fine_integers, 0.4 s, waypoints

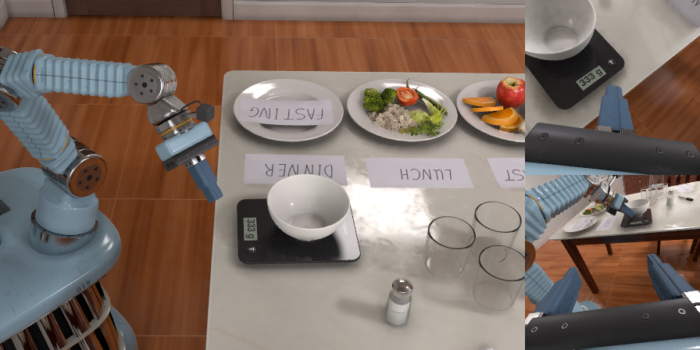R 258 -124 174, 45 86 -25, 88 -47 -4, 94. L 536 213 94, 70 -2 -71, -2 -100 0, 0. Camera 1253 -410 922, -53 56 -64, 71 70 2
25807,-12366,17445,-17908,-10351,-13509,9400,53623,21311,9398,29017,-365,11842,0

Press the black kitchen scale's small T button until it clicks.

25800,-12365,17453,-17897,-10371,-13505,9400,54453,20949,9118,29071,-120,11803,0
